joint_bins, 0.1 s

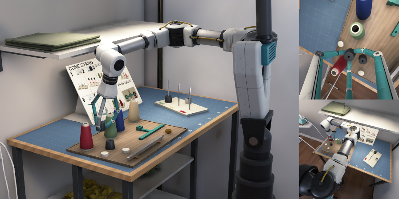R joints 97 14 -99 77 -101 77 81, 637 51 89, 26 -4 -96, -93 25 -26, 31, tips 0 -19 198, 21 12 199, -20 12 199. Torso joints 293. Camera -316 1636 772, 40 -87 -30, -91 -42 0

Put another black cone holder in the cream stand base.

133 138 128 138 131 130 129 24 128 128 128 128 128 128 128 128 128 128
